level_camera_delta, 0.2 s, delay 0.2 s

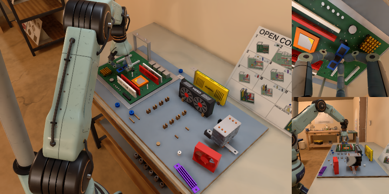R -129 667 854, 0 100 0, -63 0 78, 23, tips 0 -24 133, 16 9 131, -13 9 132. Base. Camera 726, -3 71 70, 100 4 0

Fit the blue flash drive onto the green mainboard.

R500504500501500500485t500505498i500497500m500495499 B500500500
